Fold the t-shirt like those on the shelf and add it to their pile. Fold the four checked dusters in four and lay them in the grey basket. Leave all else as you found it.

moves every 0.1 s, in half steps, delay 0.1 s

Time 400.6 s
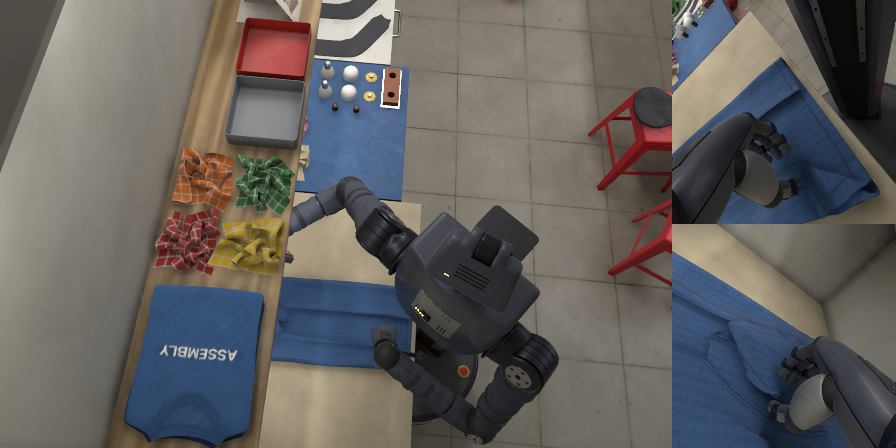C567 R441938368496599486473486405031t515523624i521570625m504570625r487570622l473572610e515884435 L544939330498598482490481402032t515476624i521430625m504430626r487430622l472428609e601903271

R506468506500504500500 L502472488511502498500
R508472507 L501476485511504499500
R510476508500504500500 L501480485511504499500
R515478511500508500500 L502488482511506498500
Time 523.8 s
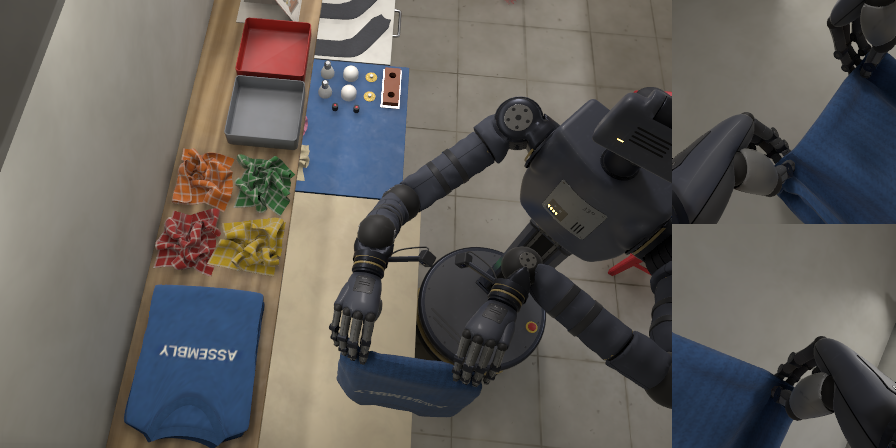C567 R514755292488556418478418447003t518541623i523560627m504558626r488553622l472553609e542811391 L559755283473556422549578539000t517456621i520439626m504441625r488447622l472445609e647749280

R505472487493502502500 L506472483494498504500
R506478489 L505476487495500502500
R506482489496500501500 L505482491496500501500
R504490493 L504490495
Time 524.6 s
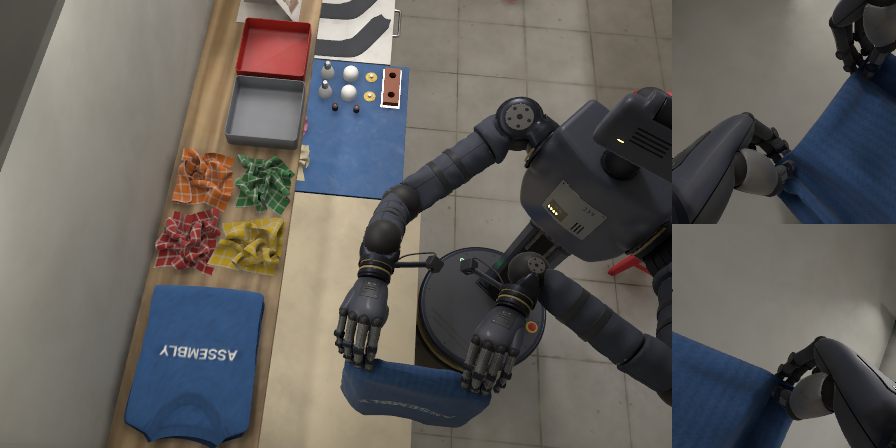C567 R515749288487552416479415451003t518542623i523560627m504558626r488553622l472553609e541806389 L560749279473552419547581536000t517456621i520439626m504441625r488447622l472445609e651748279

R501498503 L502500501
hold
hold
hold
hold
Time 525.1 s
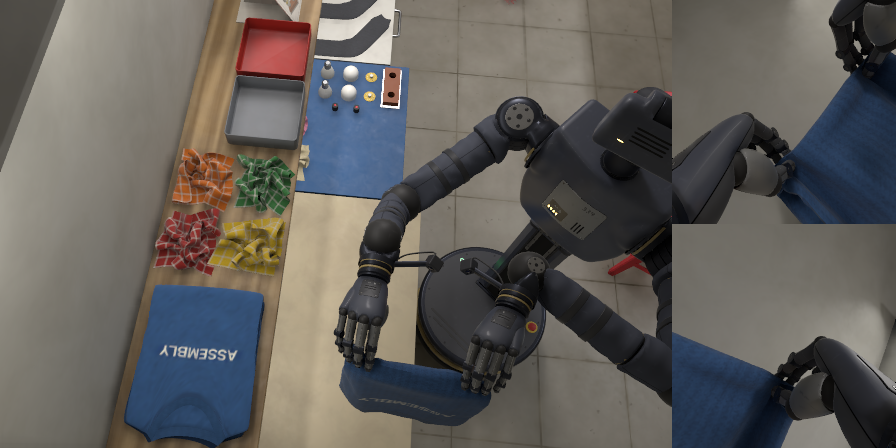C567 R516749288487552416479415451003t518542623i523560627m504558626r488553622l472553609e541806389 L560749279473552419547581536000t517456621i520439626m504441625r488447622l472445609e651748279

hold
hold
hold
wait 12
Le508474509
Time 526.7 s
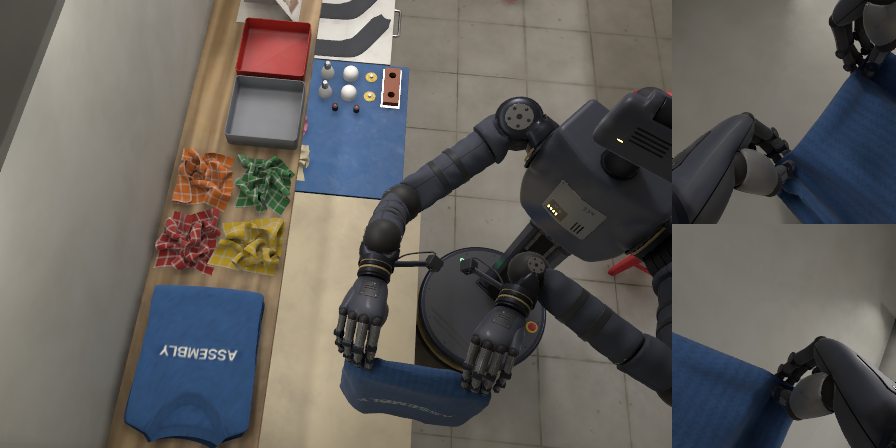C567 R515749288487552416479415451003t518542623i523560627m504558626r488553622l472553609e541806389 L560749279473552419547581536000t517456621i520439626m504441625r488447622l472445609e651748279

Le516446522
Le519436530
Le517438536
Le516438539
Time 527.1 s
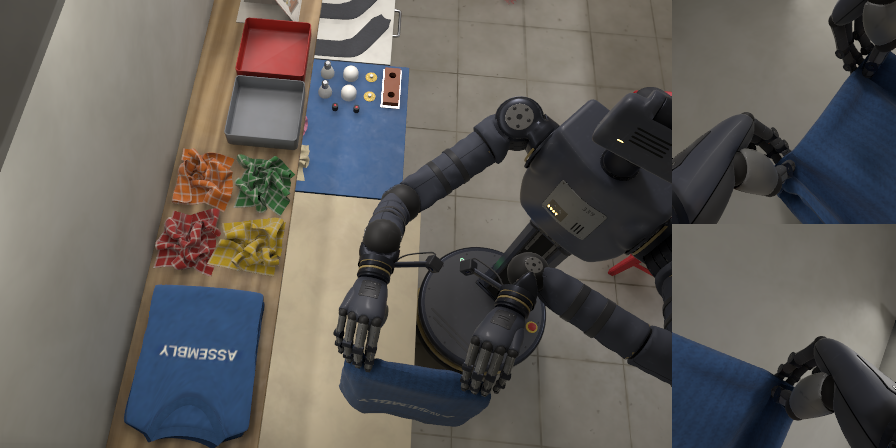C567 R515749288487552416479415451003t518542623i523560627m504558626r488553622l472553609e541806389 L560749279473552419546581536000t517456621i520439626m504441625r488447622l472445609e654738283

Le514440545
Le513442549
Le509456541
hold
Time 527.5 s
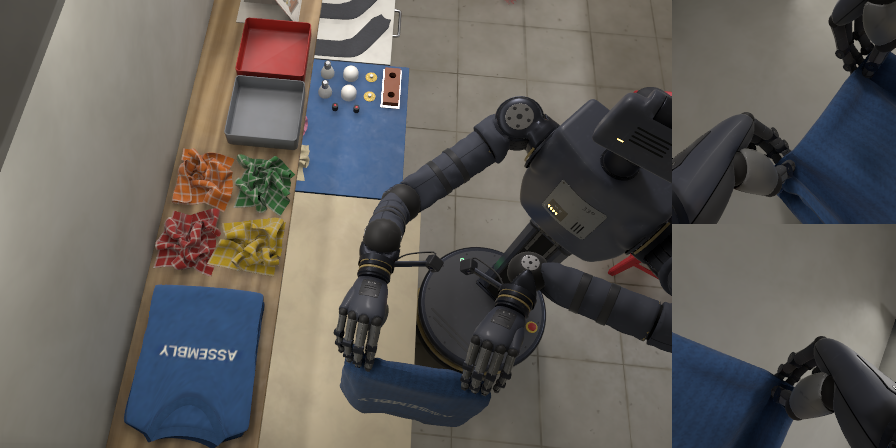C567 R515749288487552416479415451003t518542623i523560627m504558626r488553622l472553609e541806389 L560749279473552419547581536000t517456621i520439626m504442625r488447622l472445609e657725293

hold
hold
R501500498
hold
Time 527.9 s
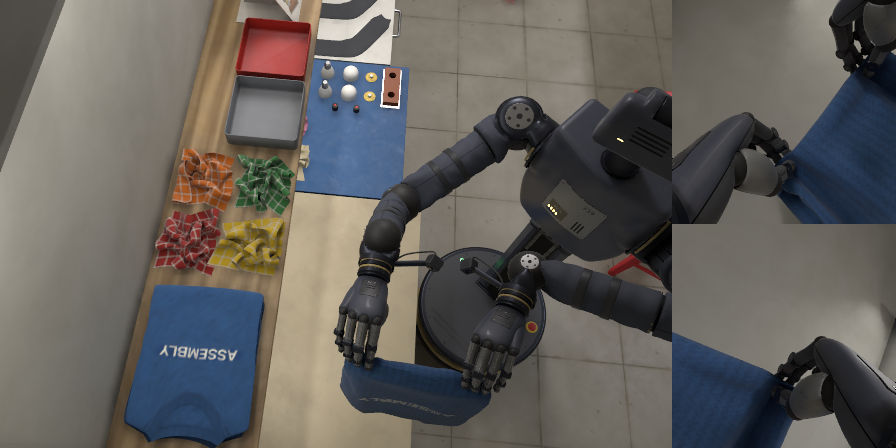C567 R515749288487552416479415451003t518542623i523560627m504558626r488553622l472553609e541806389 L560749279473552419547581536000t517456621i520439626m504442625r488447622l472445609e657723295

hold
hold
hold
hold
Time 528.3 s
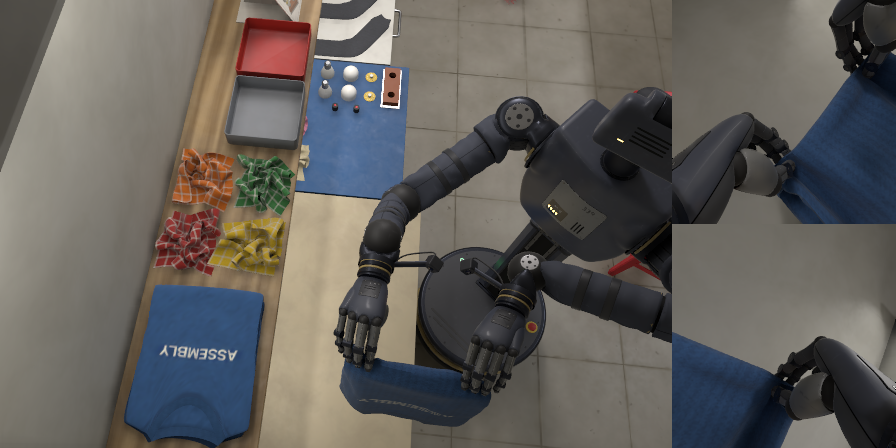C567 R515749288487552416479415451003t518542623i523560627m504558626r488553622l472553609e541806389 L560749279473552419547581536000t517456621i520439626m504442625r488447622l472445609e657723295

hold
B506500496
B515500491
B524500484
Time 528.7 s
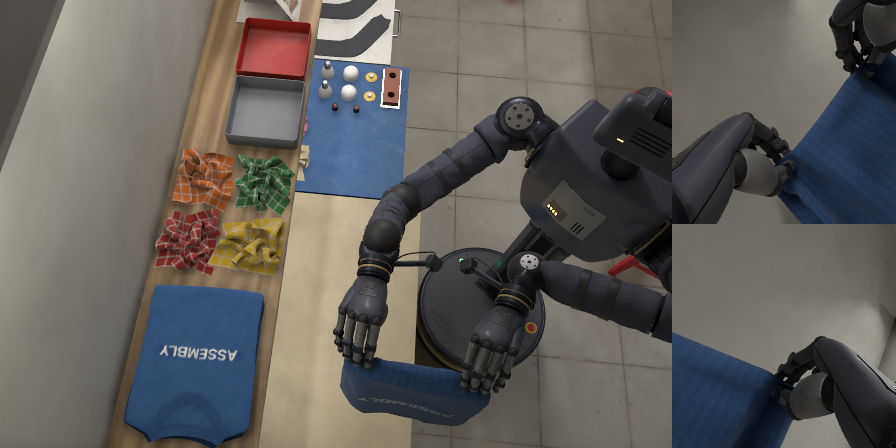C567 R515748289486552416479415451003t518542623i523560627m504558626r488553622l472553609e541806389 L559748279472552419547581536000t517456621i520439626m504442625r488447622l472445609e656723295

B531499479
R485506495 B539499473
R490504499500500500500 L490502499 B546499471
B552498468
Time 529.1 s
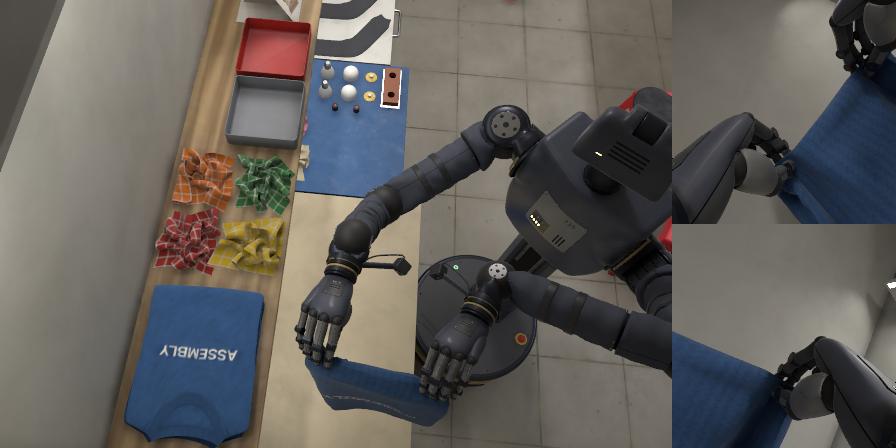C567 R495749289480552417475415453003t518542623i523560627m504558626r488553622l472553609e530806387 L539749276466552422549581533000t518456621i520439626m504442625r488447622l472445609e640723286

L497500501 B556498464
R497500501 B559498463
B561498462
B562498460
